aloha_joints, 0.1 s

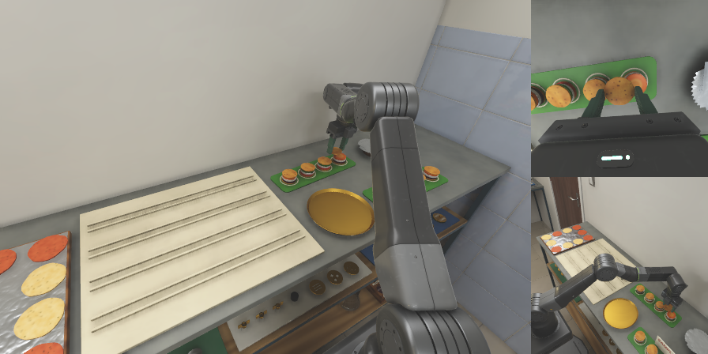R joints 28 62 35 3 78 -28, 682 -386 75, 10 0 -100, 0 -100 0, 54. Torso joints 411. Base. Camera 44 319 601, 69 -41 -60, -49 -87 3
[0.480, 1.087, 0.605, 0.050, 1.361, -0.484, 0.49, 0.411, 0.000, 0.000, 0.000]

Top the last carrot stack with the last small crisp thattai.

[0.515, 1.134, 0.534, 0.050, 1.384, -0.517, 0.48, 0.411, 0.000, 0.000, 0.000]
